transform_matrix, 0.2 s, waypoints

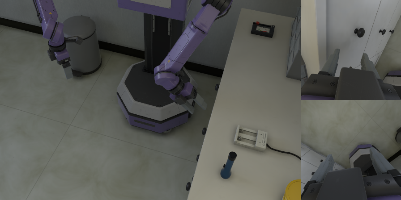R 521 -257 226, 0 0 -100, -64 -76 0, 94. L 505 335 172, 0 71 -71, 0 -71 -71, 58. Camera 1336 424 1267, -58 -21 -79, -33 95 -1
right matrix: 0.764 -0.645 0.003 0.521 -0.645 -0.764 0.000 -0.257 0.002 -0.002 -1.000 0.226; gripper: 0.094
left matrix: 1.000 -0.001 0.003 0.505 -0.003 -0.707 0.707 0.335 0.002 -0.707 -0.707 0.172; gripper: 0.058

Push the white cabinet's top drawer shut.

right matrix: 0.765 -0.644 0.003 0.521 -0.645 -0.765 0.000 -0.257 0.002 -0.002 -1.000 0.226
left matrix: 1.000 0.000 0.001 0.505 -0.001 -0.708 0.707 0.317 0.000 -0.707 -0.708 0.178; gripper: 0.083
